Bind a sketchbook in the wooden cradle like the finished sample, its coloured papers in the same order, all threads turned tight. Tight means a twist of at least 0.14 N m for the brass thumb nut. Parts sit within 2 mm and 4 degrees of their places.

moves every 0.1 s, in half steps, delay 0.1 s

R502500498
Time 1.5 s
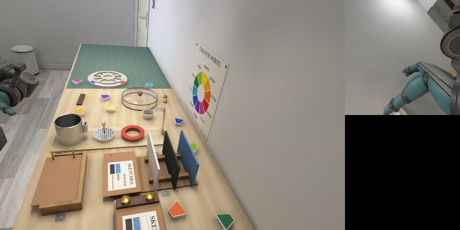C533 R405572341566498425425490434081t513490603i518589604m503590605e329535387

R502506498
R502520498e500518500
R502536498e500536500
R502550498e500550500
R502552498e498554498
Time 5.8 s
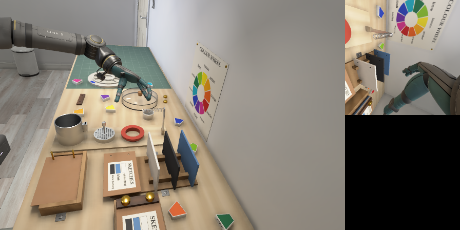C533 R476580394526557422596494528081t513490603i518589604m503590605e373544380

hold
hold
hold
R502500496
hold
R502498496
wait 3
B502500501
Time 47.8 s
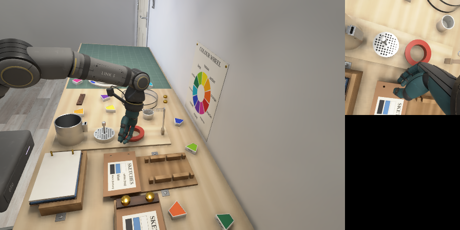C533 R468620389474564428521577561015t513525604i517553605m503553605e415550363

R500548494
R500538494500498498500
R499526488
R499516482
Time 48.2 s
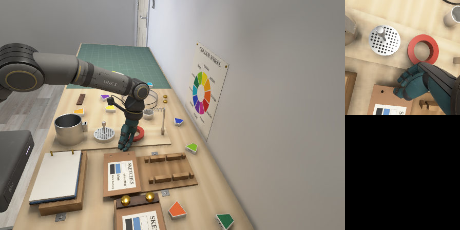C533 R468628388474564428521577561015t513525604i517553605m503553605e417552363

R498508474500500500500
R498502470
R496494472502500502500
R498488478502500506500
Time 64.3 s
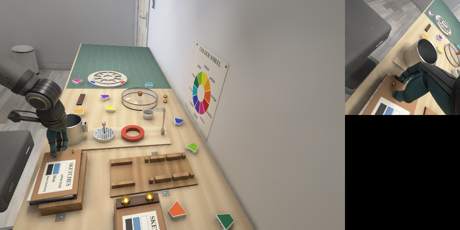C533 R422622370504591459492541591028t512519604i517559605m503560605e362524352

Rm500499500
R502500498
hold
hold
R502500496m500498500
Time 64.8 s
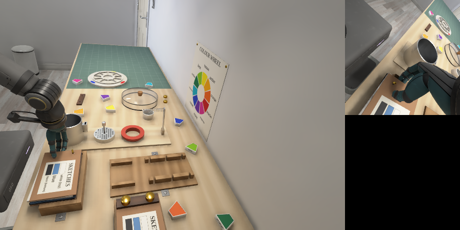C533 R422622369504591459491541591028t512519604i517559605m503561605e362524352

R504500496
R503500494
R503500494m500498499
hold
hold
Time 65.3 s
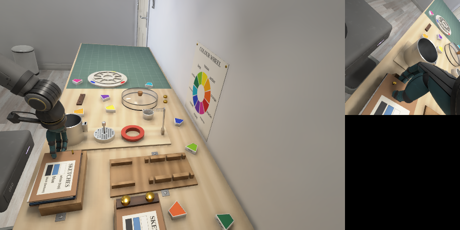C533 R422622369504591459491541591028t512519604i517559605m503560606e362524352

hold
R502500496m500497499
R503500494
hold
R503500494m500496500
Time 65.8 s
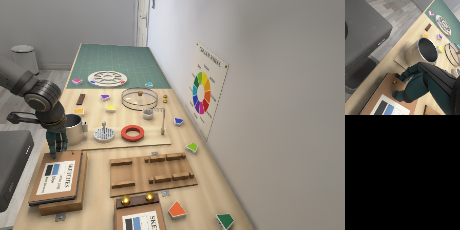C533 R422622368504591459491541591029t512519604i517560605m504561605e362524352

hold
Rm500495499
Ri501499500m500494499
hold
Rm500493498
R500500502
R499500508i500499499m500492498
R497494512
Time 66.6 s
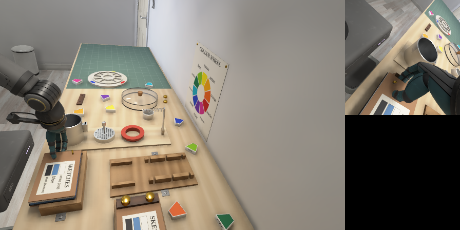C533 R422622368504591459491541591029t512519604i518560606m504562606e362524352

R497486512t500497500i499503500m499497499
R499462510t500494500i499507500m499503499
R500440506502496500500t500497500i500503500m500504500
R505422508504478500500t501493500i500506500m500510501
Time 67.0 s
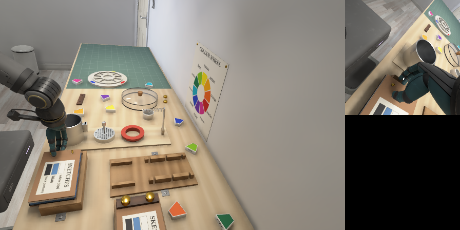C533 R421620370504591459492541591030t512517604i518562605m503557604e361525352

R509416511508456501500t501489500i500510500m500514501
R515428517512430501500t500488500i500512500m500514501
R518446523516410501500t500499500i500500501m500501500
R516464529518398501500t500499500i500501500m500502500
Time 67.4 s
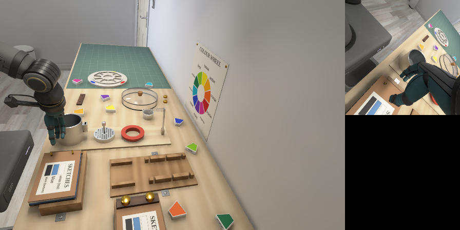C533 R423608372511593464475538589052t513507604i518572605m503571605e357525351

R513474535518392501500t500494500i500506500m500506500
R504480544518390501500t500487500i500513500m500514500
R494484551518390501500t500488500i500512500m500513500
R485486557520390500500t500492500
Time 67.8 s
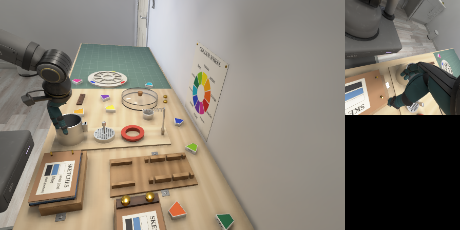C533 R425603378526595483431531565065t513501605i518579606m503578606e362524351

R479488562520392500500
R479490558518404501500
R482492550514422501500
R489496533510450501500
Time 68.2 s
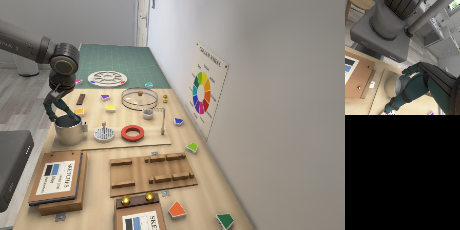C533 R422601388528595509405526519080t513493604i518585606m503586605e367524352

hold
R497500506502488500500
hold
hold
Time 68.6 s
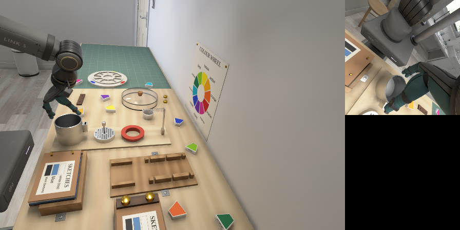C533 R420601392525595519403525499080t513493604i518585606m503586605e369525353

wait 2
Ri500501500
Rt500499500i501502500m501501500
Rt500497499i502503499m502503500
Rt500497499i502503499m502503500
Rm502503500
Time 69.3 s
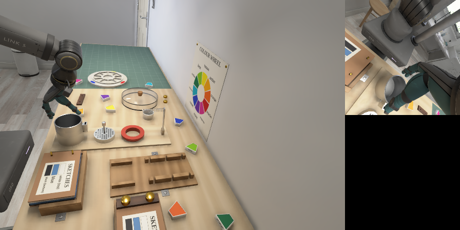C533 R420601392525595519403526498081t513492604i519587605m504587605e368524352

hold
Rm500501500
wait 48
B500505500
B501514500
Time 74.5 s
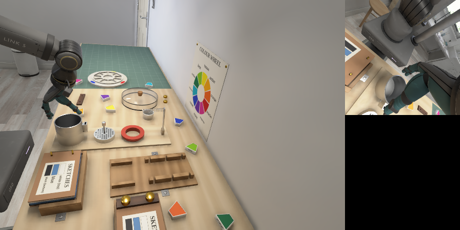C533 R420601392525595519403526499081t513490603i520589604m505590606e368524352

B502525501
B502535501
B503544501
B503552501
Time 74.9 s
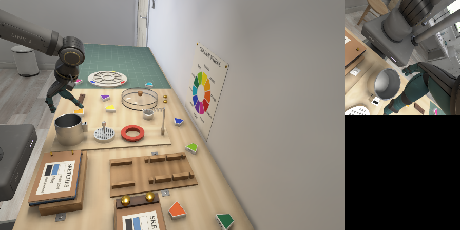C533 R418601404525595519403526498081t513490603i520589604m505590606e366524362

R502500502 B504559501
B504564501
B505567501
B504569501
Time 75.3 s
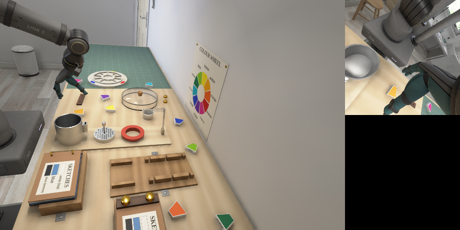C533 R412601429525595519403526498081t513490603i520589604m505590606e362524386

B504568502
B504566502
R502498498 B504562501
B504556501
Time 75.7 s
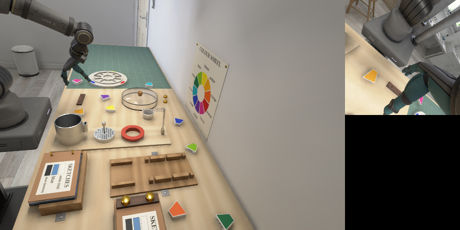C533 R406601458525595519403526498081t513490603i520589604m505590606e356524414

B503548501
B503540501
B502531500
B501520500
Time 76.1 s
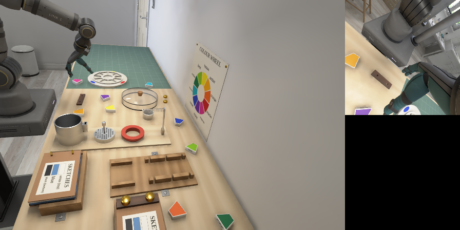C533 R402600477525595519403526497081t513490603i520589604m505590606e351524435

B501509500
hold
hold
hold
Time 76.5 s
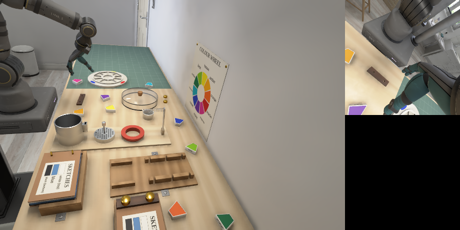C533 R402600481525595519403526497081t513490603i520589604m505590606e350524440

hold
hold
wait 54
R498524494493496509500t500509501i500493501m500496500
R495552490485490517500t500514501i500488501m500490500
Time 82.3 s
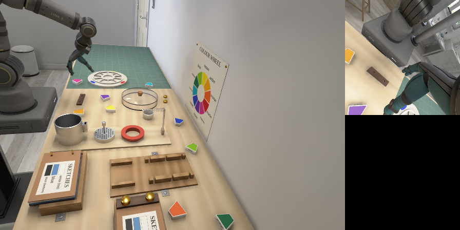C533 R401601481525595519403526497081t513490603i520588604m505590606e350524440

R491582485476484526500t500515501i500487501m500489500
R488598481473482532500t500512500i500489500m500489500
R486604481472482530500t500512500i500489500m500489500
R489602483476484528500t500506500i500490500m500488500
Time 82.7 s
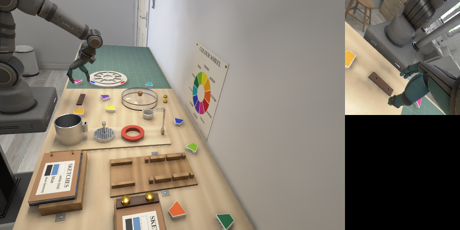C533 R400613478510599509401511488056t513507605i520573606m505577606e360526444

R491594489t500506500i500496500m500489500
R495584492491494511500i500496500m500495500
R498572496t500501500m500499500
R500560498t500506499i500495499m500498499
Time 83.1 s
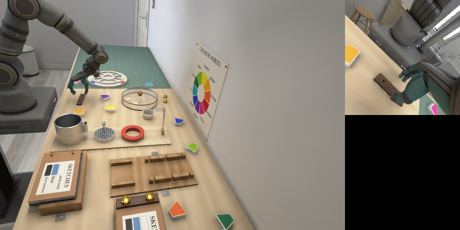C533 R398627476500600501402500481040t513513605i520565606m505566606e373531449

R500542498t500503500i500495500m500494500
R500526500t500504500i500494500m500495500
Rt500503500m500495500
Rt500504500i500494500m500495500
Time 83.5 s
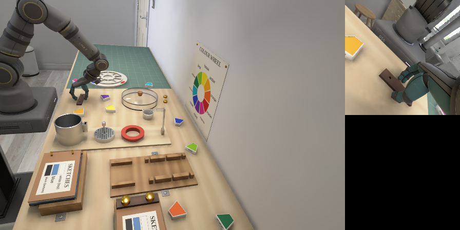C533 R398634476500600500402500481030t513517604i520559606m505561605e378534450

Rt500504500i500494500m500495500
Rt500504500i500494500m500495500
Rt500504500i500493499m500495500
Rt500504500i500492499m500495500
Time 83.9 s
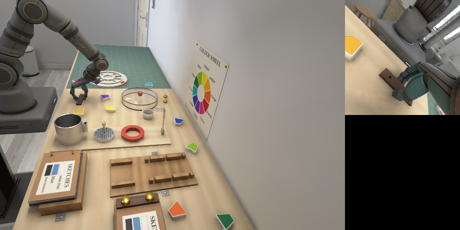C533 R398634476499600500402499481023t513521604i520556606m505556605e378534451

Rt500501499i500497499m500499499
Rt500508498i499495498m500497498
R502498498t501514496i498493497m500495497
R502474498t502518495i498491497m500493497
